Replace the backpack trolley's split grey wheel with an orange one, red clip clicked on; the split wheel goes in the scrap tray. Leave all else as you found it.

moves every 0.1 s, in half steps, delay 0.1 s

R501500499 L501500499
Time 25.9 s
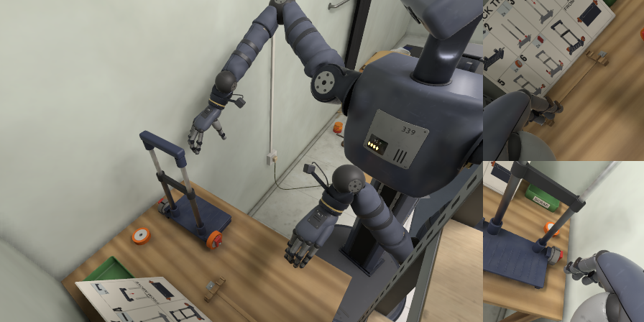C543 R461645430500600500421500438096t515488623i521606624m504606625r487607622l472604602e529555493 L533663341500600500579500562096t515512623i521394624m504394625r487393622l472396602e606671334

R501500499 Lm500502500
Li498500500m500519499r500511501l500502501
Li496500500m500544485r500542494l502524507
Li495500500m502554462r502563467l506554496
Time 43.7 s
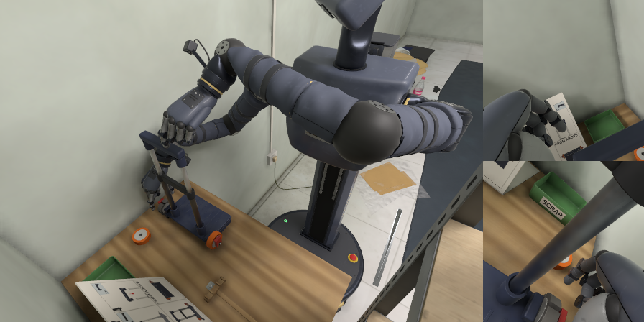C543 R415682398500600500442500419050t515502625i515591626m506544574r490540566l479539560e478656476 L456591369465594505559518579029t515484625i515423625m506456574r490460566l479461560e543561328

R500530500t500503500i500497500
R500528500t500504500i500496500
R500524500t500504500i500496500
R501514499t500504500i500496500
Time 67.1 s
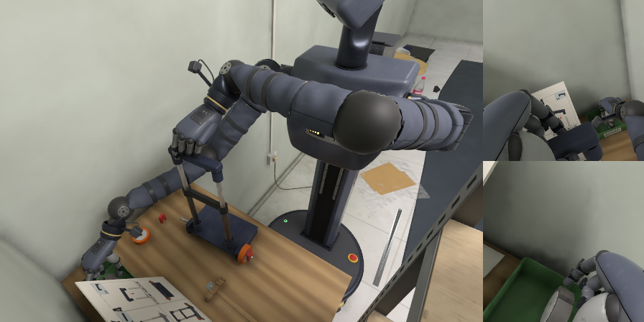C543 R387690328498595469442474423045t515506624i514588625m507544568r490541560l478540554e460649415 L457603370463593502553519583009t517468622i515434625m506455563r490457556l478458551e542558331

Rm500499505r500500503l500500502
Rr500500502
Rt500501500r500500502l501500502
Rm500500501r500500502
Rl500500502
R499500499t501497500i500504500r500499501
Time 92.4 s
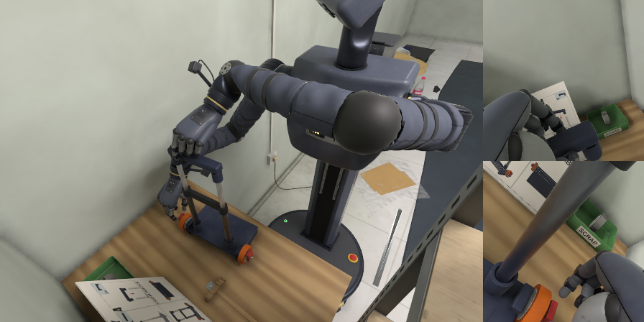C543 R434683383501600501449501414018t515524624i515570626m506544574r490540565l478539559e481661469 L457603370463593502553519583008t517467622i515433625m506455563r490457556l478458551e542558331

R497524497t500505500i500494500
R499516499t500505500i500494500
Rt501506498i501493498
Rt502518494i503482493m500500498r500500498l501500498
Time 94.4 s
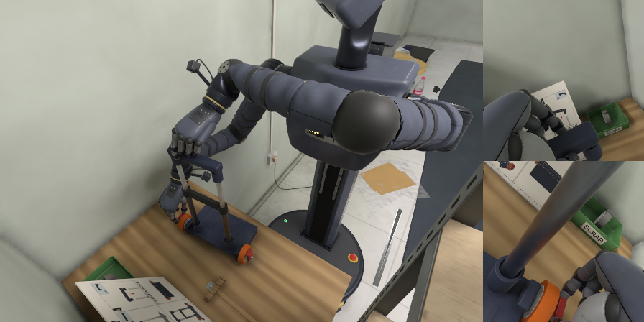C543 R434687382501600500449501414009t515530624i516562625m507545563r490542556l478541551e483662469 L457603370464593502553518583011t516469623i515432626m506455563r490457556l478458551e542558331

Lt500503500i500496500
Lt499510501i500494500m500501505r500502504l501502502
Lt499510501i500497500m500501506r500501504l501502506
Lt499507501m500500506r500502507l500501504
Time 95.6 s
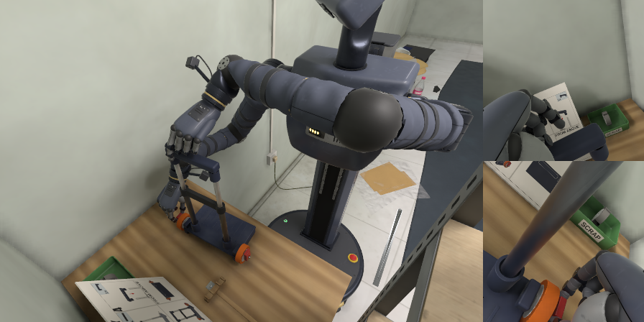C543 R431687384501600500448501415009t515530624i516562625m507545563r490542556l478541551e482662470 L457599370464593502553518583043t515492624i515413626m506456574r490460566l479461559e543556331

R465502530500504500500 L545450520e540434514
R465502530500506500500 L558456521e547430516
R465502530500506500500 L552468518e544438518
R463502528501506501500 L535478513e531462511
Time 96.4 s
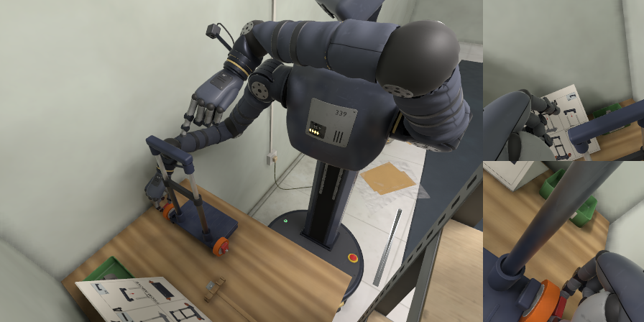C543 R417687395501600500442501418009t516530624i516562625m507545563r490542556l478541551e479658474 L470586376464593502553518583072t515512623i515394624m506456574r490460566l479460559e555537336

hold
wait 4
L499500501
hold
hold
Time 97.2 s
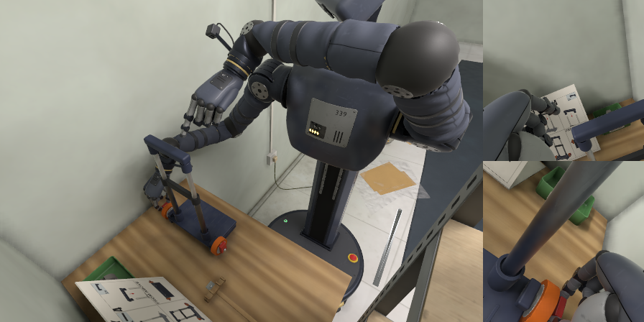C543 R416687396501600500442501419008t516530624i516563625m507545563r490542556l478541551e479658474 L470586376465593502553518583072t515512623i515394624m506456574r490460566l479460559e555537336

hold
Rt502517495i503483495
Rt501500500i500499500
Rt500498500i500501500
Rt500497500i500502500
Rt500497500i500503500
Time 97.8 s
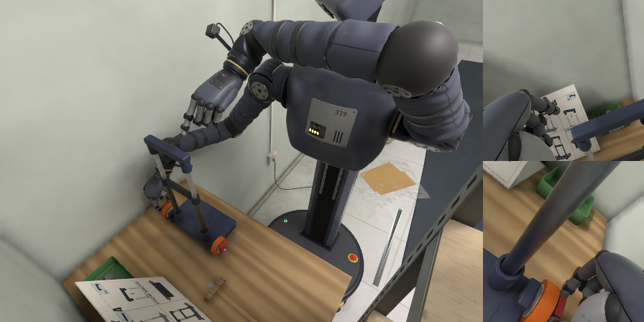C543 R416687396501600500442501419012t516528624i516565626m507545563r490542556l478541551e479658474 L470586376465593502553518583072t515512623i515394624m506456574r490460566l479460559e555537336

Rt500495500i500505500m500499503r500499502l500499501
Rt499496500m500499506r501497503l500499504 L500500500
Rt499498500i499502500m500500506r500499506l500499503
Rm499500506r500500504l501499505
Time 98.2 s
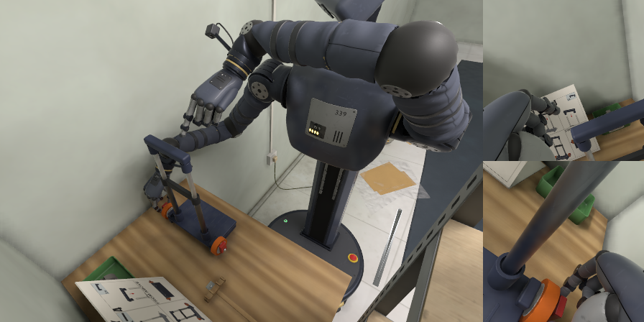C543 R416688396501600500442501419018t515524624i516570626m507544567r490540559l478540554e479658474 L470586376465593502553518583072t515512623i515394624m506456574r490460566l479460559e555537336

Rm499499505r500500503l501499504
R500490500t500492500i500508499m500500502r500500502l501499504
R500476500t500484500i500516499m500500502r500500502l500500502
R506462503t500477500i500523500m500500502r500500502
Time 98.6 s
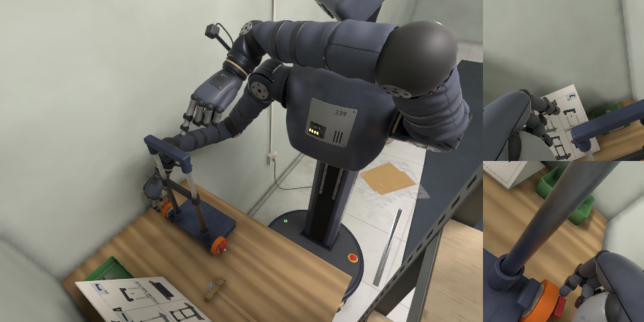C543 R416686396501600500442501419025t515519624i515575625m506544572r490540563l479539558e479658474 L470586376465593502553518583072t515512623i515394624m506456574r490460566l479460559e555537336

R514454508t500475500i500525500r500500502l500500501
R530458518t500480498i500519498r500500502
R548466531
R561474538t500495499
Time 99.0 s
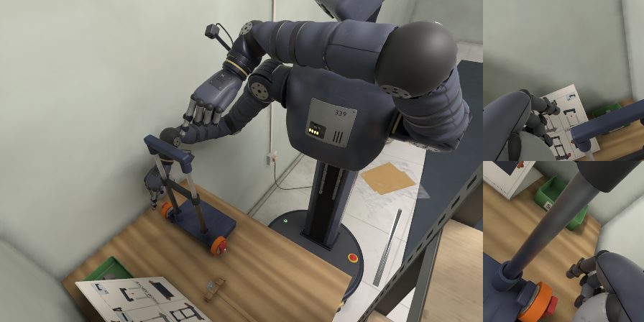C543 R420678399500600500442500419067t515491624i515603624m506544574r490540566l478539560e478656477 L470586376465593502553518583072t515512623i515394624m506456574r490460566l479460559e555537336

R564478538
R554484531
R538488524
R523494514
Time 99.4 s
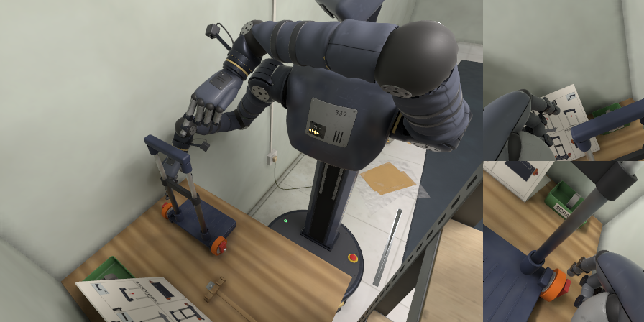C543 R432673406500600500442500419072t515488623i515605624m506544574r490540566l478539560e488656485 L470586376465593502553518583072t515512623i515394624m506456574r490460566l479460559e555537336

hold
hold
hold
hold
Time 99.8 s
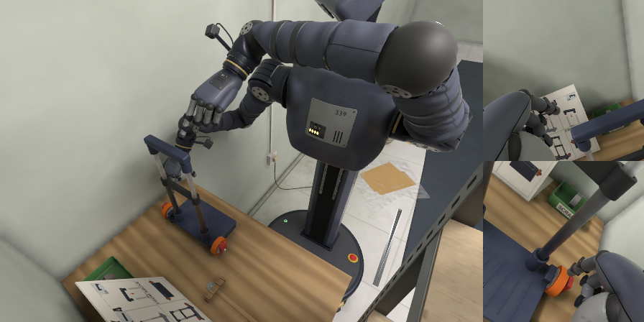C543 R434673408501600500442501419072t515488623i515605624m506544574r490540566l478539560e490655486 L470586376465593502553518583072t515512623i515394624m506456574r490460566l479460559e555537336

R500498500
R501496501
hold
hold
hold
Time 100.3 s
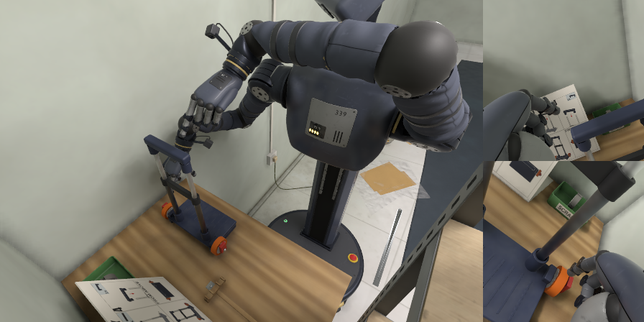C543 R434672408501600500442501419072t515488623i515605624m506544574r490540566l478539560e490655487 L470586376465593502553518583072t515512623i515394624m506456574r490460566l479460559e555537336

hold
hold
hold
hold
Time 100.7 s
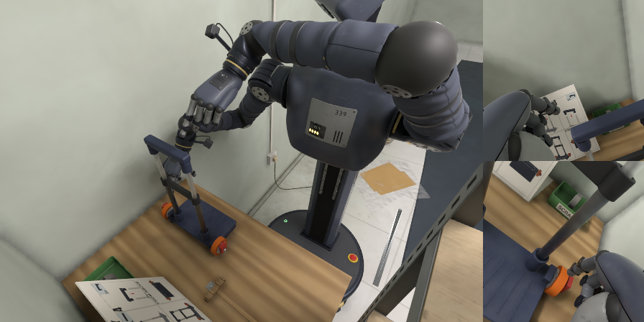C543 R434672408501600500442501419072t515488623i515605624m506544574r490540566l478539560e490655487 L470586376465593502553518583072t515512623i515394624m506456574r490460566l479460559e555537336

hold
hold
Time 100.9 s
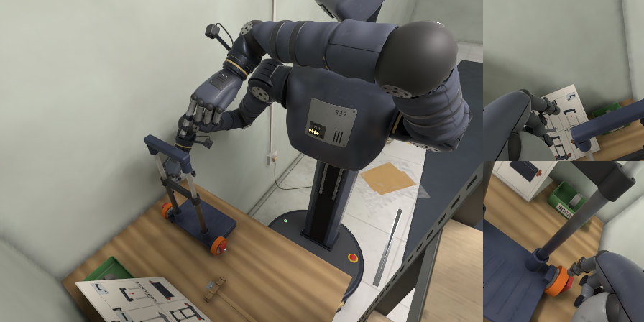C543 R434672408501600500442501419072t515488623i515605624m506544574r490540566l478539560e490655487 L470586376465593502553518583072t515512623i515394624m506456574r490460566l479460559e555537336

hold
hold
hold
hold
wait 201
done
